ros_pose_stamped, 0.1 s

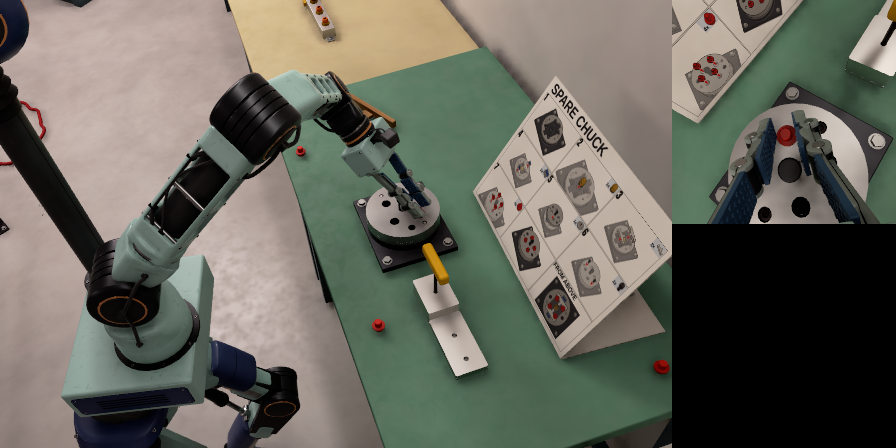R 518 243 88, 52 -30 -80, -51 -86 -1, 22. Base. Camera 416 -611 1015, -5 66 -75, 99 -6 -12
pose: {position: {x: 0.5177, y: 0.2429, z: 0.0882}, orientation: {x: 0.915, y: -0.253, z: 0.306, w: 0.078}}
gripper: {position: 0.0217}
base: {forward: 0.0000, left: 0.0000, turn_left: 0.000}

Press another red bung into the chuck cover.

pose: {position: {x: 0.5214, y: 0.2377, z: 0.1125}, orientation: {x: 0.916, y: -0.241, z: 0.312, w: 0.079}}
base: {forward: 0.0000, left: 0.0001, turn_left: 0.000}
